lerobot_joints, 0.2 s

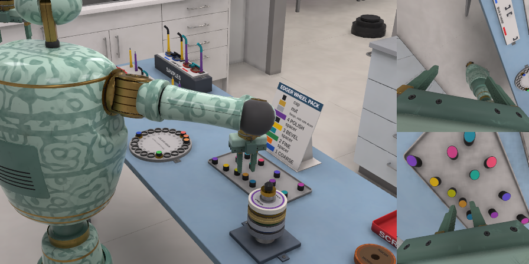R joints 74 84 -92 110 103 -82 16, 356 -448 48, 0 1 -100, 58 -81 -1, 32. L joints 156 74 -134 95 153 -131 77, 394 483 336, 0 0 -100, 23 -97 0, 110. Torso joints 387. Base. Camera -941 -879 911, 80 37 -47, 42 -91 0
{"right_j1.pos": 73.7, "right_j2.pos": 84.1, "right_j3.pos": -92.1, "right_j4.pos": 110.1, "right_j5.pos": 103.4, "right_j6.pos": -81.7, "right_j7.pos": 15.7, "right_grip.pos": 29, "left_j1.pos": 155.7, "left_j2.pos": 74.1, "left_j3.pos": -134.4, "left_j4.pos": 95.0, "left_j5.pos": 153.0, "left_j6.pos": -130.6, "left_j7.pos": 77.4, "left_grip.pos": 100, "t1.pos": 386.6, "forward.pos": 0.0, "left.pos": 0.0, "turn_left.pos": 0.0}

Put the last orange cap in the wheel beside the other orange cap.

{"right_j1.pos": 72.1, "right_j2.pos": 83.3, "right_j3.pos": -92.8, "right_j4.pos": 108.9, "right_j5.pos": 101.5, "right_j6.pos": -79.1, "right_j7.pos": 14.8, "right_grip.pos": 29, "left_j1.pos": 155.7, "left_j2.pos": 74.1, "left_j3.pos": -134.4, "left_j4.pos": 95.0, "left_j5.pos": 153.0, "left_j6.pos": -130.6, "left_j7.pos": 77.4, "left_grip.pos": 100, "t1.pos": 386.6, "forward.pos": 0.0, "left.pos": 0.1, "turn_left.pos": 0.0}
